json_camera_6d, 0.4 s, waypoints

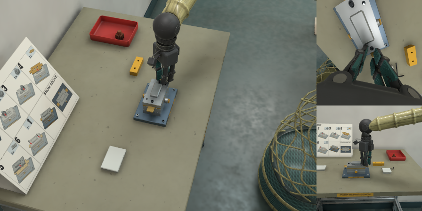R 24 -106 1453, -1 64 77, -55 -65 53, 19. Camera 1132, 0 -65 -76
{"arm": {"position": [0.024, -0.106, 1.453], "rotation": [-0.837, 0.414, -0.358, -0.547, -0.645, 0.534], "gripper": 0.019}}

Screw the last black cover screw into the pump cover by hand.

{"arm": {"position": [0.009, -0.112, 1.459], "rotation": [-0.168, 0.751, -0.639, -0.986, -0.131, 0.105], "gripper": 0.024}}
